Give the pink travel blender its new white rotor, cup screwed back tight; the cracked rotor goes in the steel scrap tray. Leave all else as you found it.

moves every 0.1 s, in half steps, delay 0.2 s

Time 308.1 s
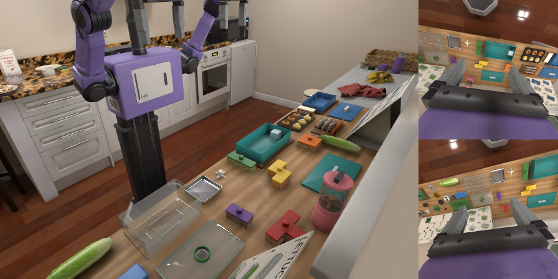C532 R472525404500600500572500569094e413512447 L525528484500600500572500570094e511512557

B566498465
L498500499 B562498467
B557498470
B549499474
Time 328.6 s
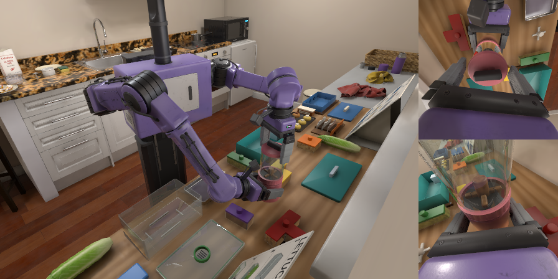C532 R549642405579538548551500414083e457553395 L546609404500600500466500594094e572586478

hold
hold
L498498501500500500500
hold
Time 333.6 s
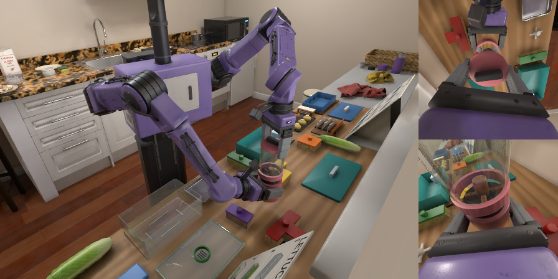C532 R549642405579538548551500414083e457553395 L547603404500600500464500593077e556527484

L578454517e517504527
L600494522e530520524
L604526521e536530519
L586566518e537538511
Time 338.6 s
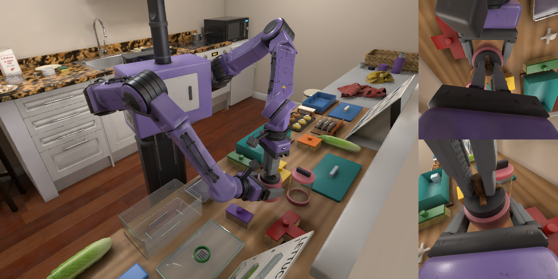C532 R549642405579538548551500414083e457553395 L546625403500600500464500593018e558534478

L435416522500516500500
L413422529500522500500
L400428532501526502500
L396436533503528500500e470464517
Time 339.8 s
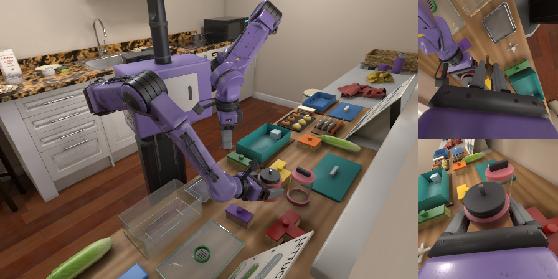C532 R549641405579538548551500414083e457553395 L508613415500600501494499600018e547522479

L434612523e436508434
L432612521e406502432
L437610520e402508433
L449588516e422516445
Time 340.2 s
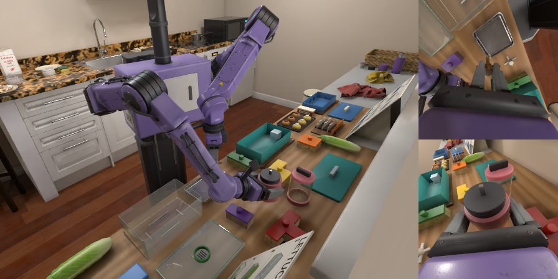C532 R549642405579538548551500414083e457553395 L497632419500600501494499600018e537524467

L463562512e450518461
L481534508
hold
L498504501
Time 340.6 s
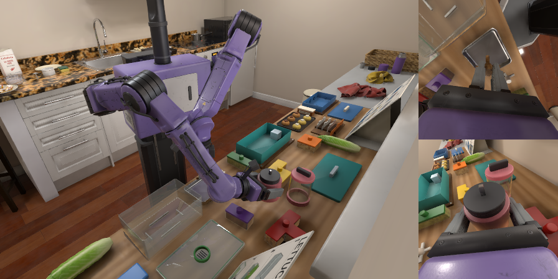C532 R548641405579538548551500414083e457553395 L489647421500600500494500600018e526527459

hold
hold
hold
hold
hold
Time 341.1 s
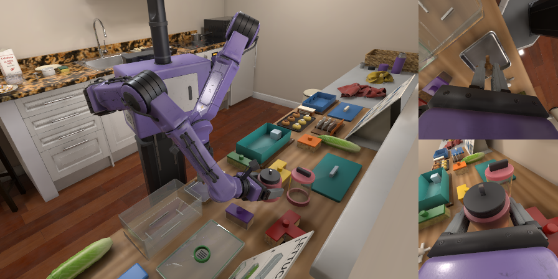C532 R549642405579538548551500414083e457553395 L488648421500600500494500600018e525527459

L500500500
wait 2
L500508500
L500518500
L498534501
L498546501
L498550501
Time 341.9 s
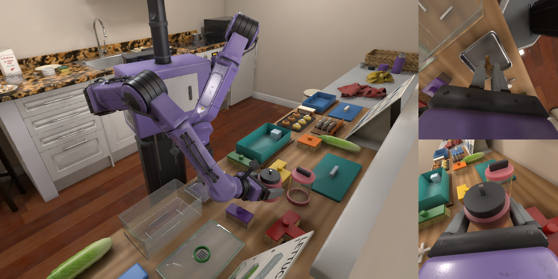C532 R549641405579538548551500414083e457553395 L489650421500600500494500600018e524529457

L500546500e485526476
L500534500
L498524501
hold
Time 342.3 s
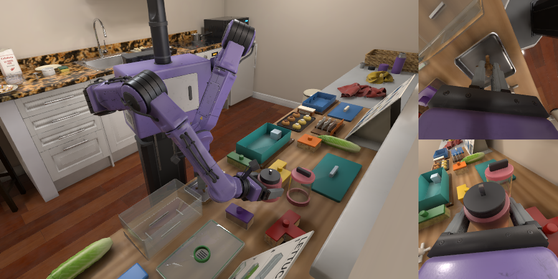C532 R549641405579538548551500414083e457553395 L488659421500600500494500600018e521533453

L498506501500500500524
hold
L500500500
hold
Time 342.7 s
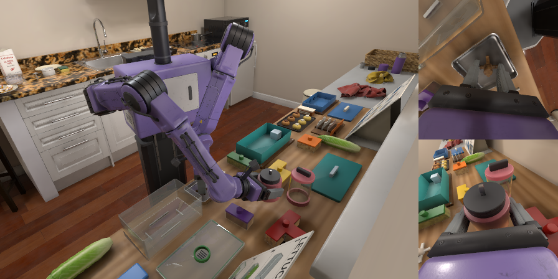C532 R549641405579538548551500414083e457553395 L488660421500600500494500600042e521534452

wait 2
L500484500
L503466503
L511450517500496500500
L525444537500490500500e528452547
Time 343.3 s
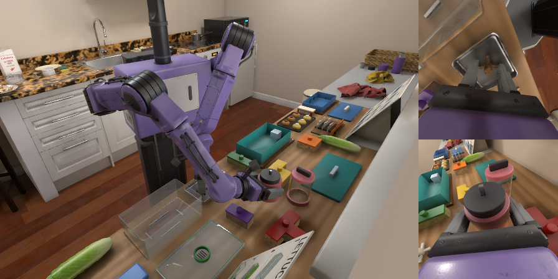C532 R549642405579538548551500414083e457553395 L489658421500600500494500600042e521533453

L543454563500484500500e518442557
L558466581500480500500e503438564
L567480592500478500500e485438564
L566484591502478499500
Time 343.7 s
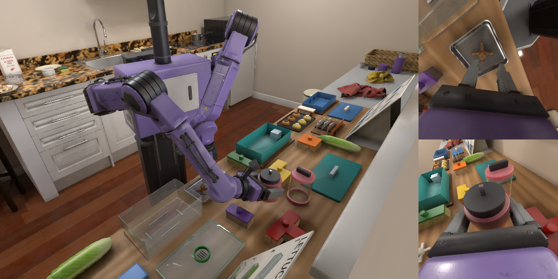C532 R549642405579538548551500414083e457553395 L495650430500600500486500599042e524523462

L553488575502480499500
L538492554502486499500
L522496531
hold
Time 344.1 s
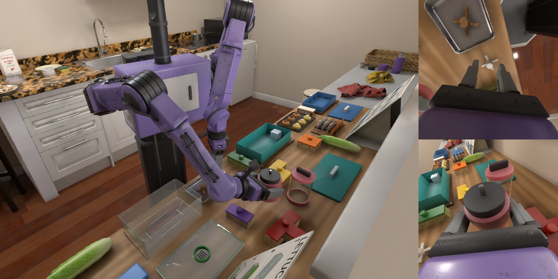C532 R549641405579538548551500414083e457553395 L505647443500600500475500597042e523516472

hold
hold
hold
hold
hold
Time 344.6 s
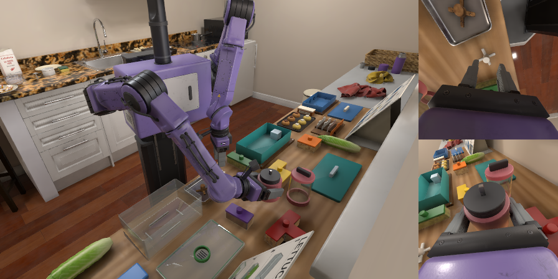C532 R549642405579538548551500414083e457553395 L506647445500600500474500597042e523515473

Le508502501
Le517504502
Le527506501
L500506500
L502516499
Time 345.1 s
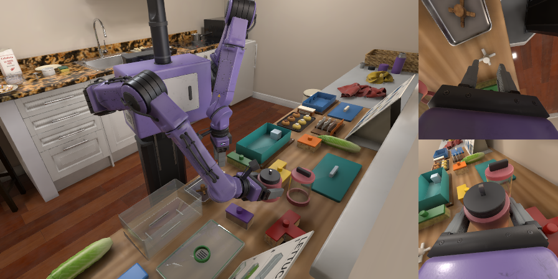C532 R549641405579538548551500414083e457553395 L506647445500600500474500597042e525516473

L502532496
L503548495
L503554495
L502552496
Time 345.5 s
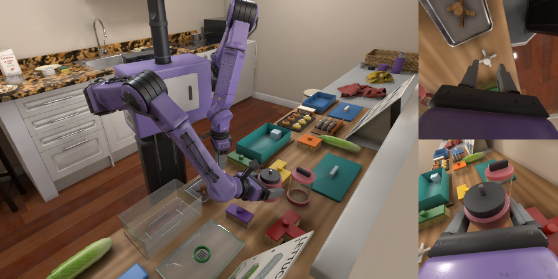C532 R549641405579538548551500414083e457553395 L506652445500600500474500597042e524518468

L500542500
L498530501
L500518500
L500508500
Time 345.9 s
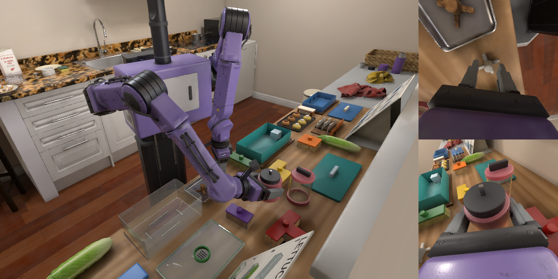C532 R549642405579538548551500414083e457553395 L507660444500600500474500597042e517524460

hold
L500500500500498500460
L498498501500498500460
L498498501500500500469
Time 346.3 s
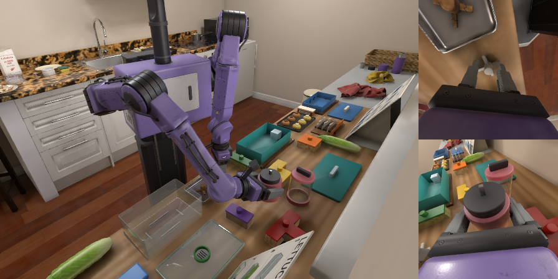C532 R549642405579538548551500414083e457553395 L507661444500600500474500596031e516524459

hold
L500500500
hold
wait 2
L500488500
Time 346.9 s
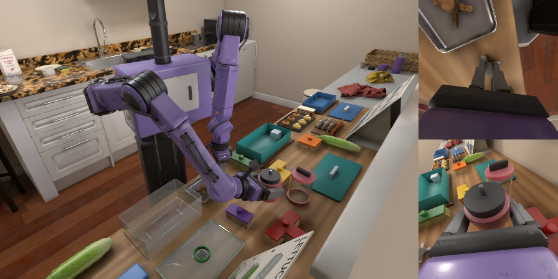C532 R549642405579538548551500414083e457553395 L507661444500600500474500596018e517524459

L503472497
L517446483500502500500
L532428469500506500500
L548416451500508500500
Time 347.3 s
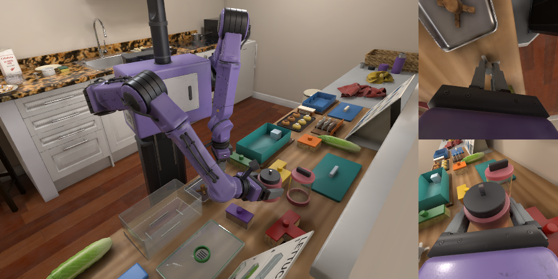C532 R548641405579538548551500414083e457553395 L508657443500600500474500597018e521522463

L556414442500510500500
L562412434500512500500
L564412433500512500500
L567410433500512500500
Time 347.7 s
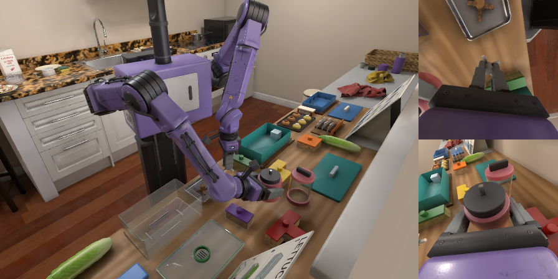C532 R549642405579538548551500414083e457553395 L516642434500600500479500598018e538518476

L568410432502512499500
L569414429502514499500e535512528
L569420426500514500500e530516512
L572436424500514500500e529524497
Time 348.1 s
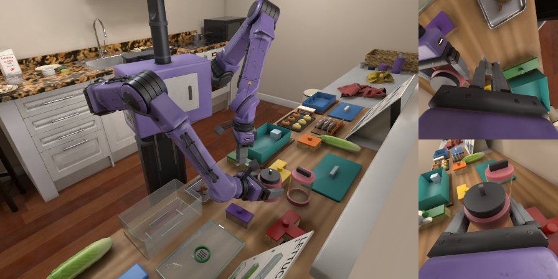C532 R549641405579538548551500414083e457553395 L528627422500600500487500599018e547519484

L575452424499514498500e523528481
L570480428499512498500e520534468
L562504437499510498500e518538462
L540520457499508498500
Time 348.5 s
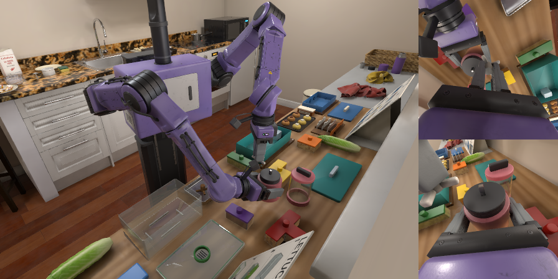C532 R549641405579538548551500414083e457553395 L540618409500600500495500600018e551524482

L522524477
L507516492499502498500
hold
hold
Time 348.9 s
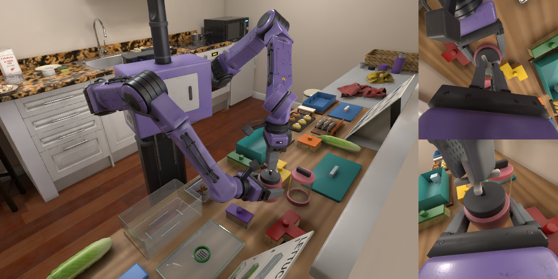C532 R549642405579538548551500414083e457553395 L546621403500600500499500600018e553528478

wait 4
L498500501
L501502502
L501506502500502500500
L501510502
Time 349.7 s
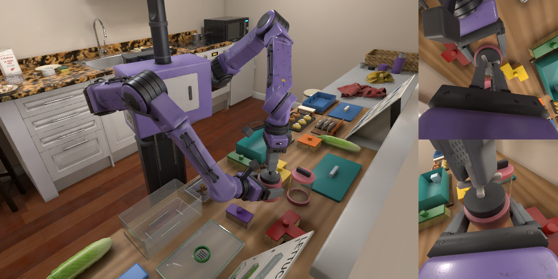C532 R549642405579538548551500414083e457553395 L546622403500600500499500600018e553529477

L500512503
L500516503
L498518501
L498522501
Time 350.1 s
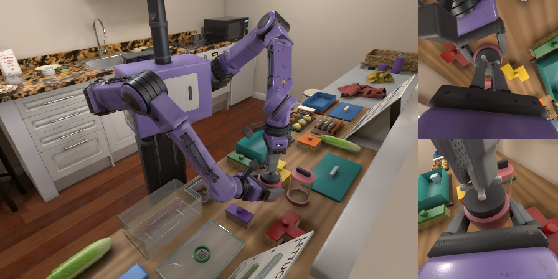C532 R549642405579538548551500414083e457553395 L546623403500600500500500600018e553529477

L500518500
L500514500
hold
hold
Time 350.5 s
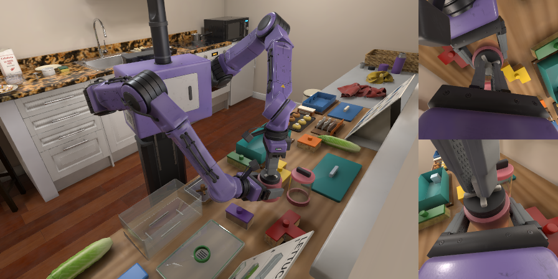C532 R549642405579538548551500414083e457554395 L546627403500600500500500600018e554530476

hold
L498504501500500500524
hold
hold
hold
